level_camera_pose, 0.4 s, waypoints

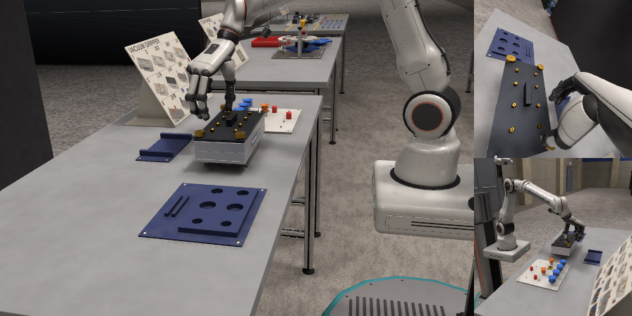R -74 360 1298, 1 100 -1, -72 0 -70, 77, tips 19 17 176, 34 115 178, 9 115 178, -14 57 94, -30 56 84. Base. Camera 468, -1 37 93, 100 4 0
R482590575501600499428500430077t500500500i500500500m500500500r500500500l500500500 B500500500

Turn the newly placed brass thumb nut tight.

R474590580500600500430500428078t482500498 B500500501
